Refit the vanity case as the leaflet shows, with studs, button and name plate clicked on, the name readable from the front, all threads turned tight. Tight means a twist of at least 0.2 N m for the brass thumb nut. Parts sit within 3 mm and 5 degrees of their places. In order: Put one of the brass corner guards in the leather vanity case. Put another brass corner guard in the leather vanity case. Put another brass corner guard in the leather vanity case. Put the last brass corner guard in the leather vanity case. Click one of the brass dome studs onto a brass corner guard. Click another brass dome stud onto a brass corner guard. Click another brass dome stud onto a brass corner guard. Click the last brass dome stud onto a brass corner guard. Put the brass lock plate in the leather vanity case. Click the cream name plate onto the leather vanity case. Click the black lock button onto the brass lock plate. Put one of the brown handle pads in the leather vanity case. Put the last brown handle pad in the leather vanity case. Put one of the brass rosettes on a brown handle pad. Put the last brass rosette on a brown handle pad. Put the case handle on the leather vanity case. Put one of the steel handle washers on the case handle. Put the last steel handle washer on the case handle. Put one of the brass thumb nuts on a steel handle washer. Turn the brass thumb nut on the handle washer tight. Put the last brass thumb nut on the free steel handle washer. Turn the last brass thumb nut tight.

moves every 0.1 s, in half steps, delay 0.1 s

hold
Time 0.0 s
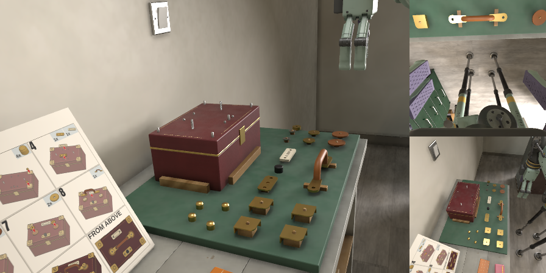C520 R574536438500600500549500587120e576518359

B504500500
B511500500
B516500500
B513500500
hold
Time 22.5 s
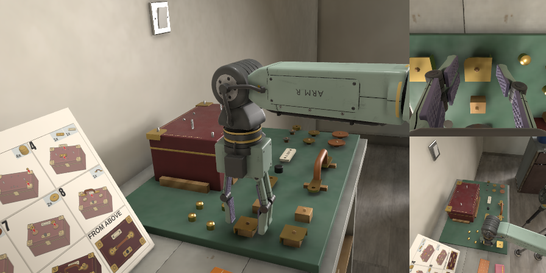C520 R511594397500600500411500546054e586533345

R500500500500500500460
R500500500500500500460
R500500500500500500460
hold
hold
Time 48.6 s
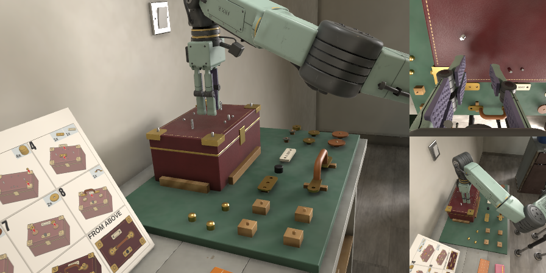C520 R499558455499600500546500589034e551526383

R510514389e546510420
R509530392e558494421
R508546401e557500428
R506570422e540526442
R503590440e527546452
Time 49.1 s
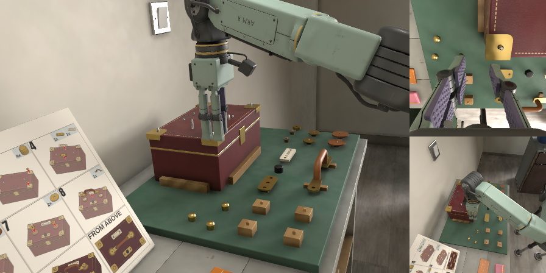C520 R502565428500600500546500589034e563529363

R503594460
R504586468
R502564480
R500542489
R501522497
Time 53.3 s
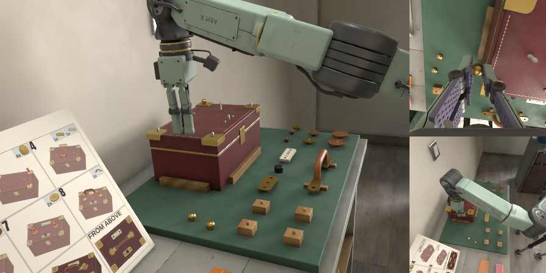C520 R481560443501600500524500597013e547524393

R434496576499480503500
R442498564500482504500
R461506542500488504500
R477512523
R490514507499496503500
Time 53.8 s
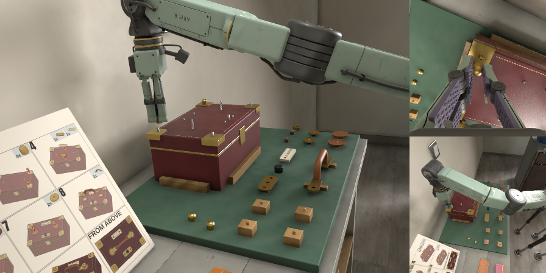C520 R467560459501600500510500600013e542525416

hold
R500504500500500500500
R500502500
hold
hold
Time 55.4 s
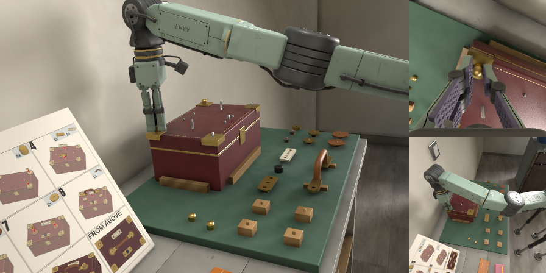C520 R467565460499600500509500600013e541527413

R499508498
R499498498
R500494500
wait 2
R500494500500500500510
hold
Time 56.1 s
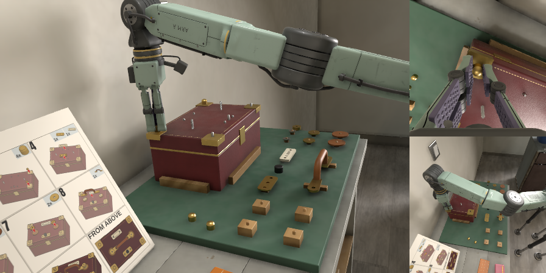C520 R467565460500600500509500600013e541527414

hold
hold
hold
hold
hold
R500490500
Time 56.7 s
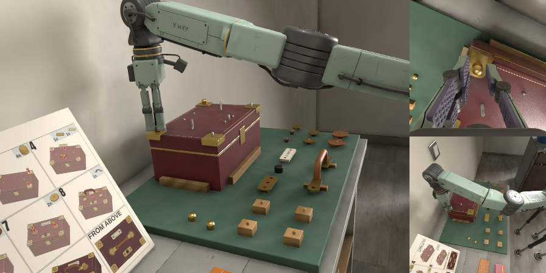C520 R467564460500600500509500600024e541527414

R500478496
R509472479500502500500
R518476455500504500511
R527490426500506500500
R535504407500506500500
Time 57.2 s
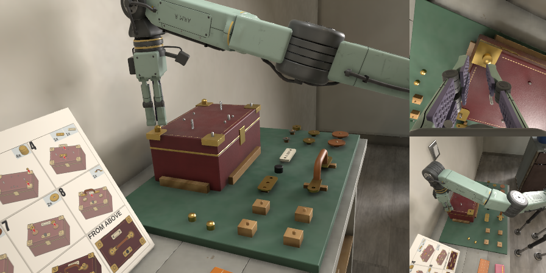C520 R470559451500600500511500599029e543524406

R539522401500506500500
R536536405500506500500
R532552412501506497500
R530566418501506497500
R530574422499506498500
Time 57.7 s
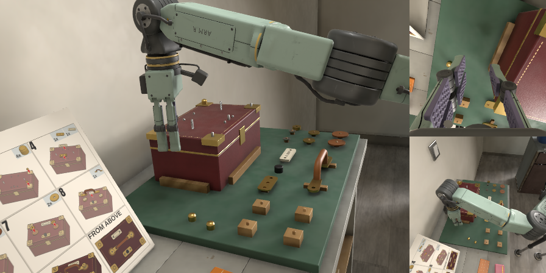C520 R479570428499600500517500599035e552529379

R529574425499506498500
R527566430499506498500
R523556440
R516544461500504500500
R507532482
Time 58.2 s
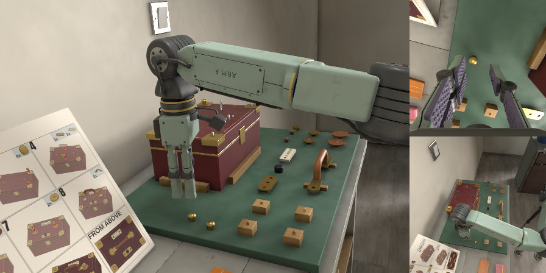C520 R485585412500600500521500598035e560537364

R502520495
R501510497
hold
hold
hold
R500508500
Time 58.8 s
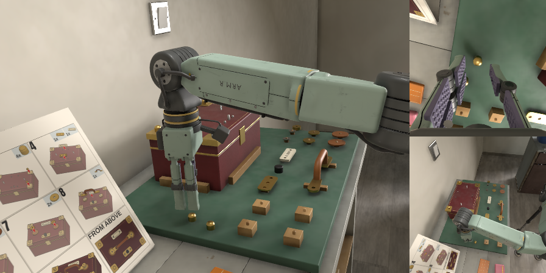C520 R485588411500600500521500598035e561538363

R500518500
R500530500
R500536500
R500534500
R500524500
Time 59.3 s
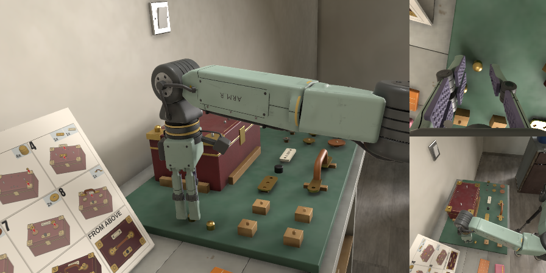C520 R485595411500600500521500598035e561542362

R501512502
hold
R500500500
R500500500500500500465
hold
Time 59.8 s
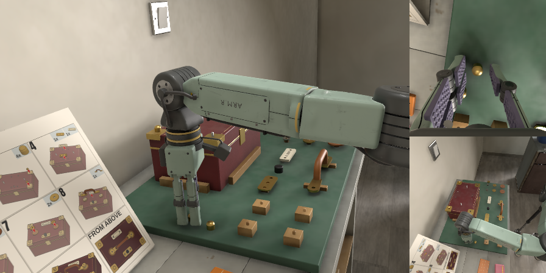C520 R485597411500600500521500598033e561543362

hold
hold
hold
hold
hold
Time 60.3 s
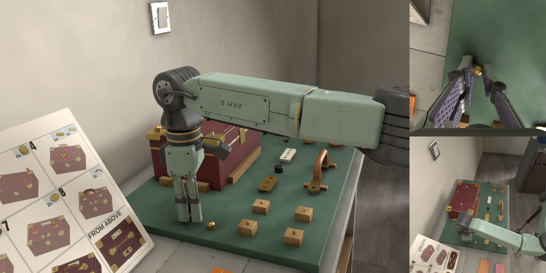C520 R485597411500600500521500598014e561543362

hold
hold
hold
R500488500
R501472502
R505450513
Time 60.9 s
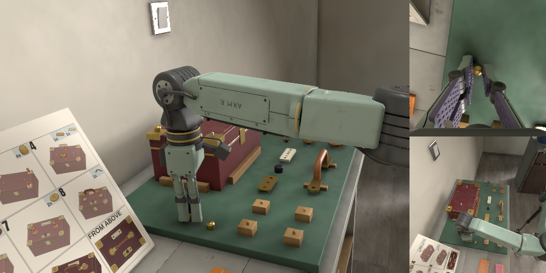C520 R485595411500600500521500598013e561541362

R511434526
R519418540
R525410548
R527406554
R527408558
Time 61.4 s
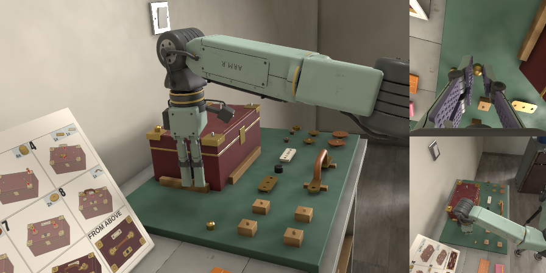C520 R490576420499600500521500598013e560531367

R531420567
R538438579
R545460592
R548480599
R548494603e481480543
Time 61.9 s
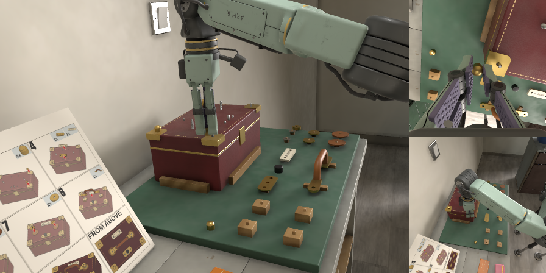C520 R499560440499600499521501598013e557522376

R547498602
R547500602
R550500603
R549500601
R550500603502500499500
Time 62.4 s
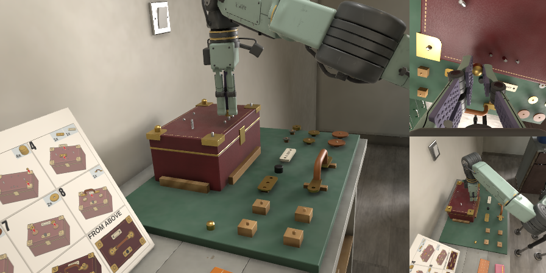C520 R512559466500600499521501598013e551518389

R548500603
R547500600
R543500592e488486570
R539502581
R529506557
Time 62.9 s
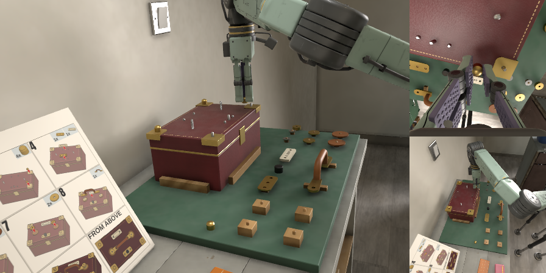C520 R523559491500600499521501598013e547515408

R515510531
R505512513
R502508504
hold
hold
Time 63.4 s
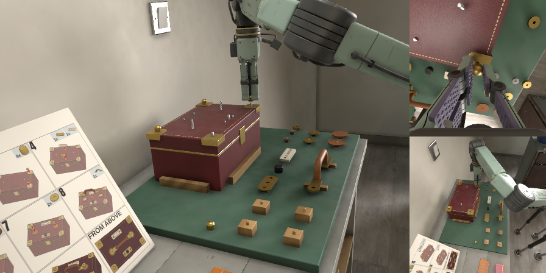C520 R527561497500600500521500598013e546516411

hold
R498502501
R498506501
R498512501
R500516500
R500518500
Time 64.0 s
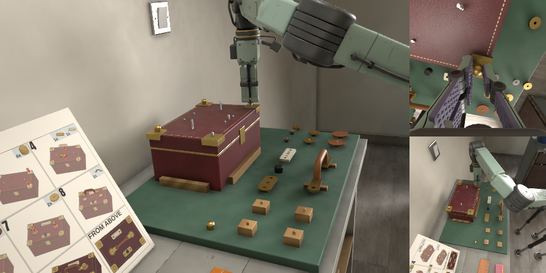C520 R526563498500600500521500598013e546516411

R500520500
R500518500
R500522500
hold
hold
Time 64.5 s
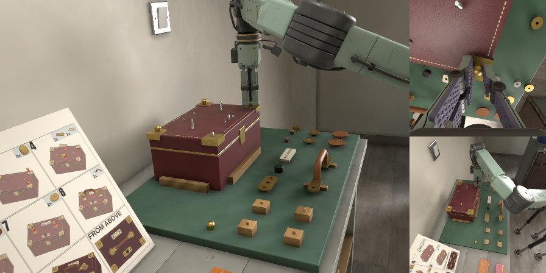C520 R527565497499600500521500598013e545517410

R498520501
hold
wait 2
R500506500
R500496500
R500494500
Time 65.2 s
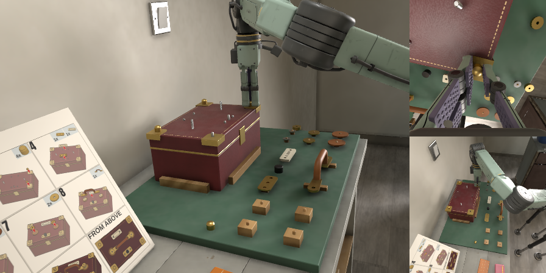C520 R526565497500600500521500598013e545518410

hold
hold
R500494500500500500510
hold
hold
hold
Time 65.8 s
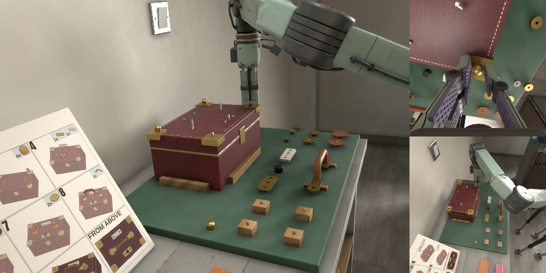C520 R526564497500600500521500598024e545517410

hold
hold
R500488500
R498476496
R492470477
R483476451500500500511
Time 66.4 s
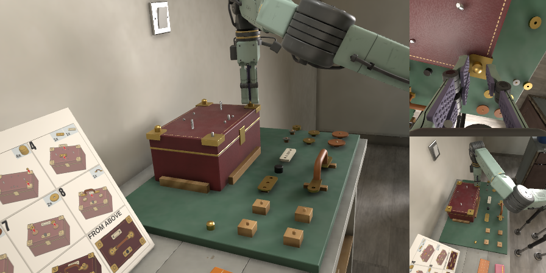C520 R526561497500600500521500598024e546516409

R473486420
R468496403
R463502392e523506416
R464502394
R464504394
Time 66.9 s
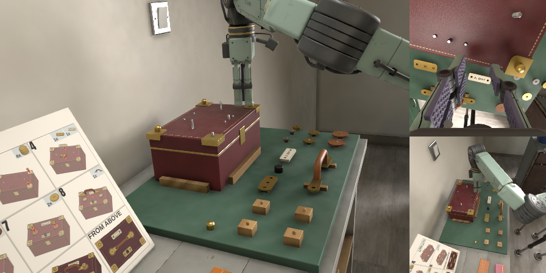C520 R519559475500600501521500598035e551517390

R464504394
R464504394
R465504396
R465502396
R463504392e533510449
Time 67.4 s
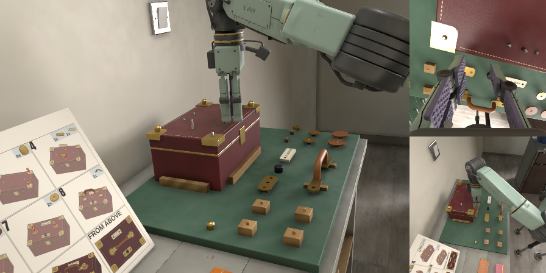C520 R509560447500600501521499598035e559522373

R464510394
R465522396
R468540405
R468560409
R472574418
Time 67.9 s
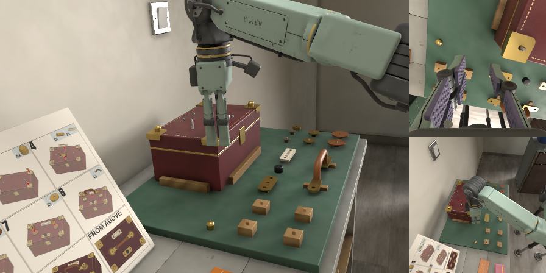C520 R501566421500600501521499598035e566529361

R475578426
R478574433
R480566443
R486550462
R492534482
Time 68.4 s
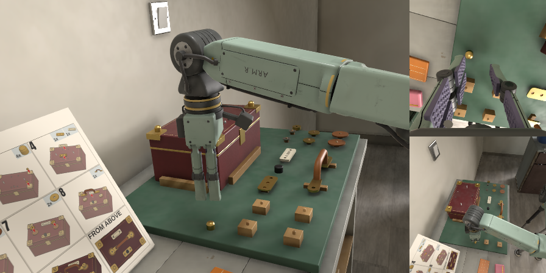C520 R495584404501600501521499598035e569539355

R497518493
R499510498
R500504500
hold
hold
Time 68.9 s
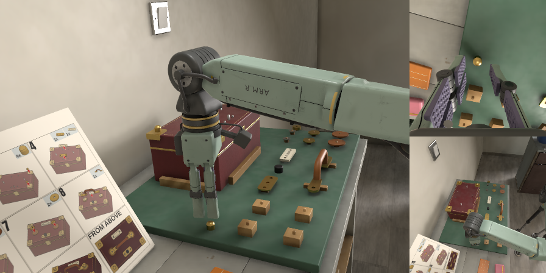C520 R494588402500600500521500598035e570540354

hold
R500508500
R500518500
R502530499
R503536501
R501532502
